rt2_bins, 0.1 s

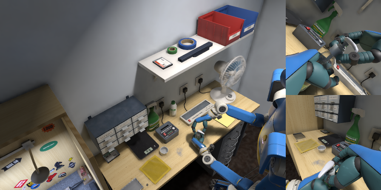R 456 -84 868, -7 59 -81, 100 10 -1, 21, tips 15 29 124, 21 65 125, 4 65 125. L 456 -140 811, 4 -100 -3, -100 -4 8, 0, tips 13 -42 122, 19 -35 76, 5 -33 74. Base. Camera 316 782 1975, 39 -64 -66, -89 -45 -9

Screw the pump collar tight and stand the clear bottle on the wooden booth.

0 128 128 128 128 128 107 239 128 128 128 128 128 128 128 128 128 128 128 128 128 128 128 255 128 128 128 128 128 128 128 128 128 128 128 128
